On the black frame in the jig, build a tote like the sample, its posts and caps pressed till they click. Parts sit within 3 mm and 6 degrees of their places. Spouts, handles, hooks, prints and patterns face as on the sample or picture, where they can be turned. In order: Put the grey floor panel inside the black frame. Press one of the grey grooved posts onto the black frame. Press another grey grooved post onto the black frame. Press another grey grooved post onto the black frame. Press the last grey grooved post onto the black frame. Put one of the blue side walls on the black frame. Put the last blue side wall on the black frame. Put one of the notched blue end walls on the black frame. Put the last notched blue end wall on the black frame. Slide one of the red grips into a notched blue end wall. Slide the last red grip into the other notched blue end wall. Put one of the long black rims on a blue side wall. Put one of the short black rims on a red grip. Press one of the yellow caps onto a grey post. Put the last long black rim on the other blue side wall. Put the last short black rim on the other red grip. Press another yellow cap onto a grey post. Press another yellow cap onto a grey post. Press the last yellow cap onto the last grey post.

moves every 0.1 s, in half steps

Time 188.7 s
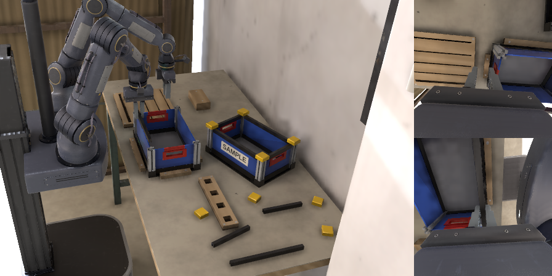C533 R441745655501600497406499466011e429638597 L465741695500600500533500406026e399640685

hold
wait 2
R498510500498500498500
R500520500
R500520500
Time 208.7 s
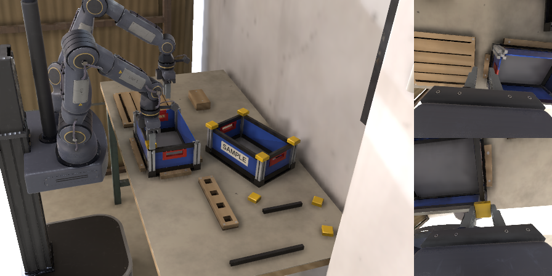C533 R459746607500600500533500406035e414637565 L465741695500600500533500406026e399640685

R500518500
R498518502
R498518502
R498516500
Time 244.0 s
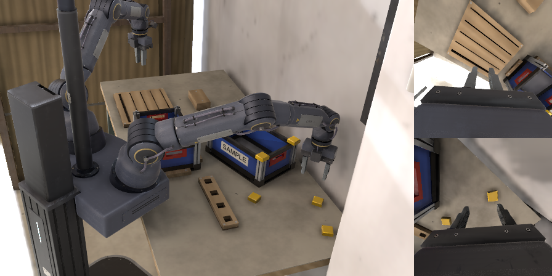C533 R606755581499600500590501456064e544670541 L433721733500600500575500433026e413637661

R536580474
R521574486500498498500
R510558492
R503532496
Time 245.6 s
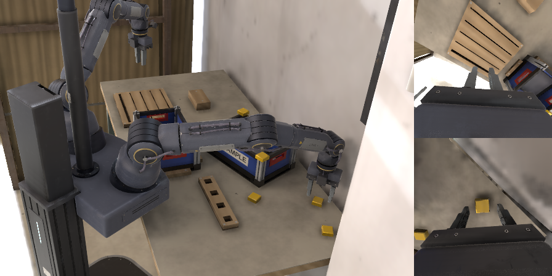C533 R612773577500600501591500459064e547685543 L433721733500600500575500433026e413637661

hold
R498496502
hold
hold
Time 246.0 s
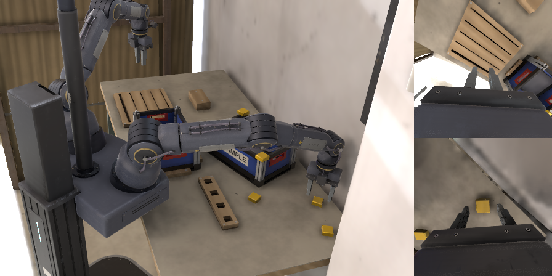C533 R612773577500600501591500459064e547685543 L433721733500600500575500433026e413637661

R498512500
R498524500
R498528500
R498522498
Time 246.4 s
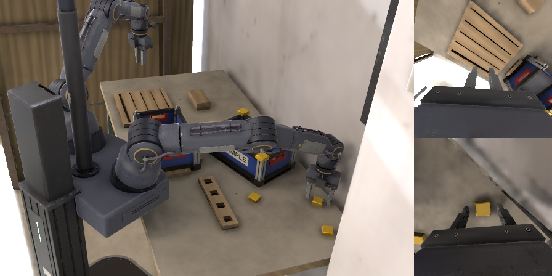C533 R612777577500600501591500459064e547688544 L433721733500600500575500433026e413637661

R498512498
hold
hold
hold
R498498502498500500460
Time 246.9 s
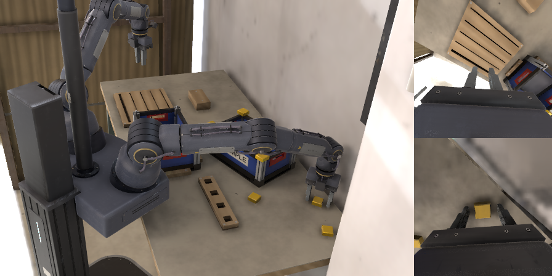C533 R612779577500600500591500459064e548689544 L433721733500600500575500433026e413637661

R498498500498500500460
R498498500500500500460
R498498498500500500460
R496498499500500500460
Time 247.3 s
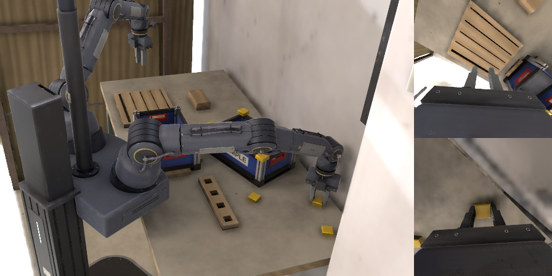C533 R612779577500600500591500459035e548689545 L433721733500600500575500433026e413637661

R496498499500500500464
hold
R498498500
R498488500
R498472500
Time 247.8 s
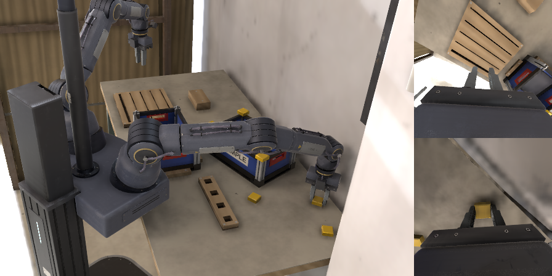C533 R612777577500600500591500459035e547689545 L433721733500600500575500433026e413637661

R493446505
R484420511500498500500
R469406522500496500500
R455410534502494500500e484428491
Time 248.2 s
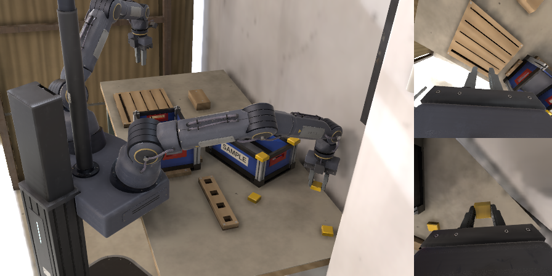C533 R608760581500600500592500461035e545676543 L433721733500600500575500433026e413637661

R442418546502490500500e481432494
R435430550500490500500e477436502
R427442557500488500500e478444510
R420452562500488502500e477452514
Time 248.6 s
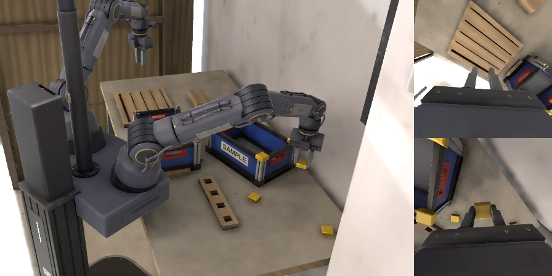C533 R595748591501600500595499468035e540661542 L433721733500600500575500433026e413637661

R420462562500488502500e480460518
R420466566500486500500e480464520
R418472565500486500500e481472523
R415478567500488502500
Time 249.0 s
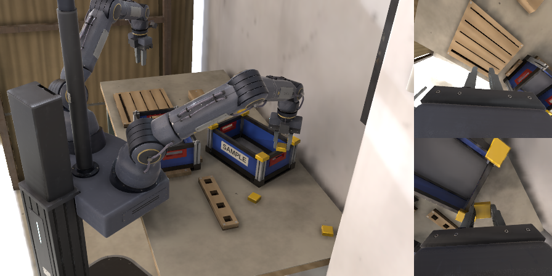C533 R575740607500600500598500479035e535652546 L433721733500600500575500433026e413637661

R415480567500488502500
R416484565500486500500
R416488565502486500500
R415490567502486500500
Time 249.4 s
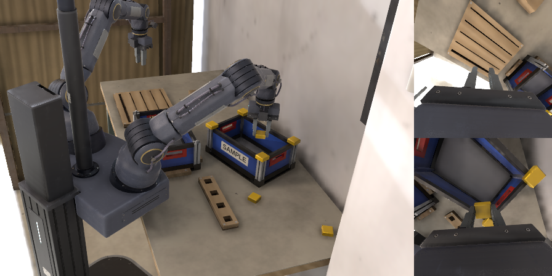C533 R557737622500600500599500489035e531648553 L433721733500600500575500433026e413637661

R415492569500486500500
R417494567500486500500e491504547
R418494565502486500500e491508547
R413494566502486500500e485508554
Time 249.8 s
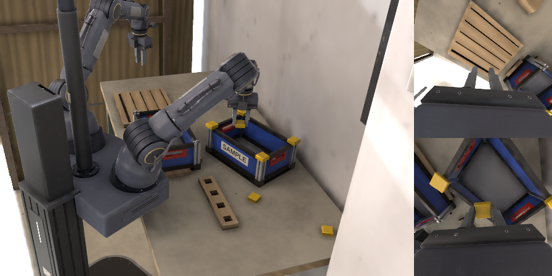C533 R541736636500600500600500498035e528648563 L433721733500600500575500433026e413637661

R413494566500486500500e482510560
R416496565500488500500
R417496567502488500500
R417496567502486500500
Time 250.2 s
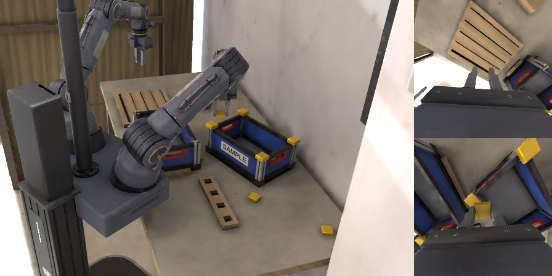C533 R522735651500600500600500508035e523649577 L433721733500600500575500433026e413637661

R418498565500486500500
R416500565500486500500
R416500565502486500500e464528568
R418502565502486500500
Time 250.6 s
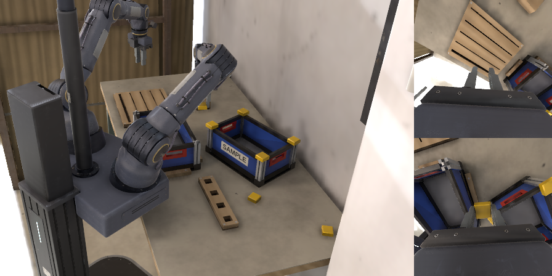C533 R503735666500600500598500519035e515653591 L433721733500600500575500433026e413637661

R418506565502486500500
R414508564500486500500
R418512563500488500500
R430520555502490500500
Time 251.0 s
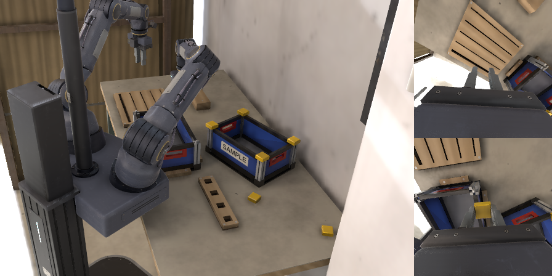C533 R483738682500600500595500530035e502661606 L433721733500600500575500433026e413637661

R447524542502492500500
R469524522502494500500
R488518508
hold
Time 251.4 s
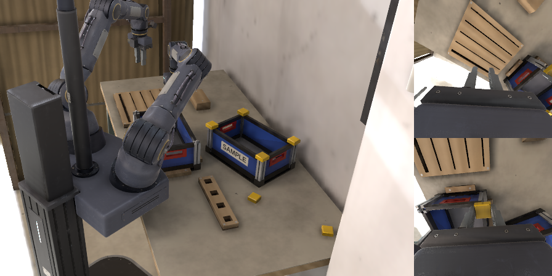C533 R477743687500600501594500533035e496666612 L433721733500600500575500433026e413637661

hold
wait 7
R501498494
hold
hold
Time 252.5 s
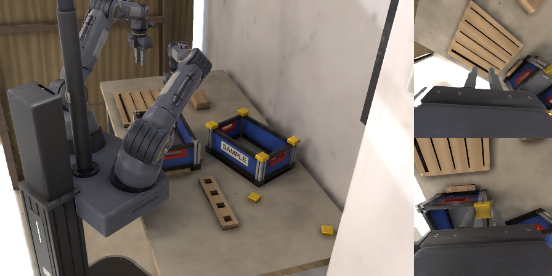C533 R477743687500600501594500533035e496666612 L433721733500600500575500433026e413637661

hold
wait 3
R498510500
R498522502498500500500
R498524500
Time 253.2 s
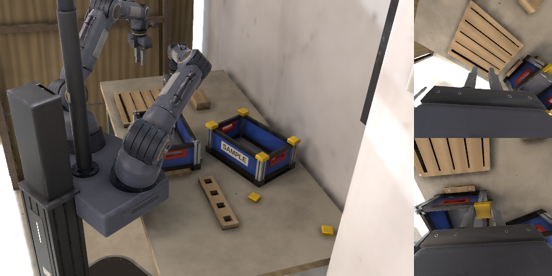C533 R477745687500600500594500533035e495668613 L433721733500600500575500433026e413637661

R500520498
R501520496e505516503
R500526498e503520505
R500528498e503522505
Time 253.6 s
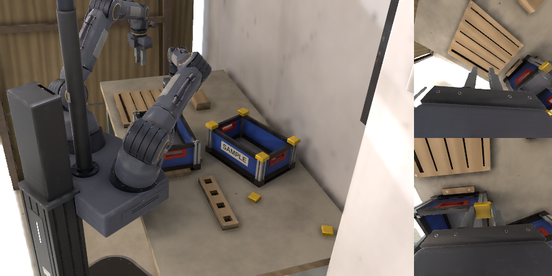C533 R477749687500600500594500533035e495670614 L433721733500600500575500433026e413637661

R501534496
R501536496500500500500
R500532498
R501520496
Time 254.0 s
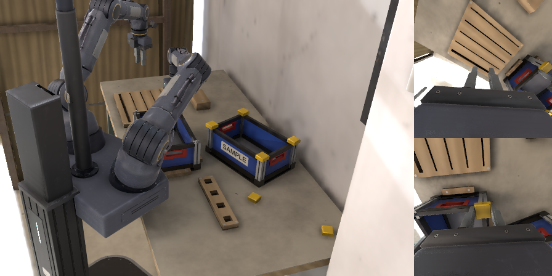C533 R477749687500600501594500533035e496671614 L433721733500600500575500433026e414638661

R501508496
R500504498
hold
hold
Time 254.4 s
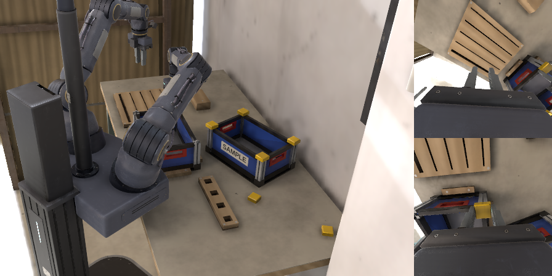C533 R477749687500600501594500533035e496670613 L433721733500600500575500433026e413638661

hold
R500504498500498500530
R500502498
hold
R500500498
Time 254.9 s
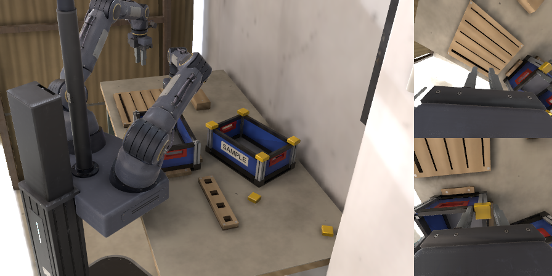C533 R477749688500600501594500533053e496670614 L433722733500600500575500433026e413637661

R499496496500500500500
R499492496
R501478496
R504464493
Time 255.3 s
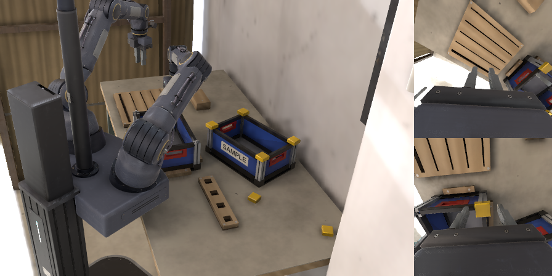C533 R477747688500600500594500533065e496669613 L433721733500600500575500433026e413637661

R516458479500502500500
R532458462
R555466440500504500500
R568476424500508500500
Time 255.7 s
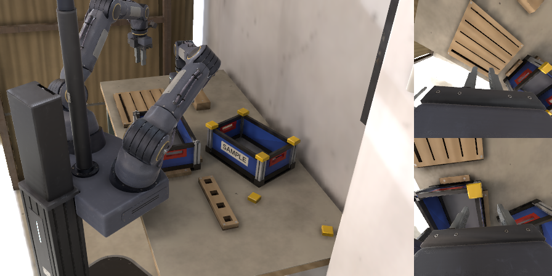C533 R484739680500600501595500531065e503660605 L433721733500600500575500433026e413637661

R573484419500508500500e565464431
R574490417500508500500
R574494415498508500500
R574494415498506500500
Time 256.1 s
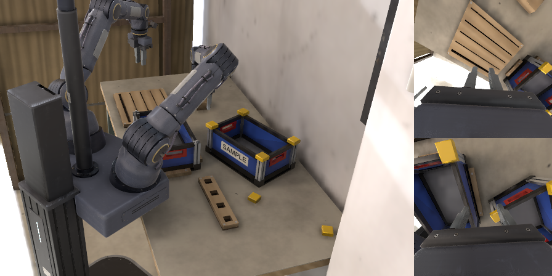C533 R503736660500600500597499525065e516652589 L433721733500600500575500433026e413637661

R573496419500506502500
R576498415500508502500
R573500419500508500500e531486429
R576502415500508498500e529488426
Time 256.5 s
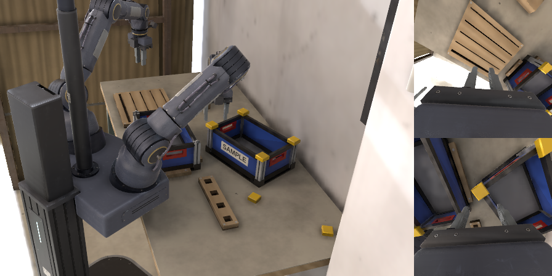C533 R519736642500600501598500519065e523646572 L433721733500600500575500433026e413637661

R574502415498508500500
R571502418498506500500
R574502417500506500500
R574502417500508500500
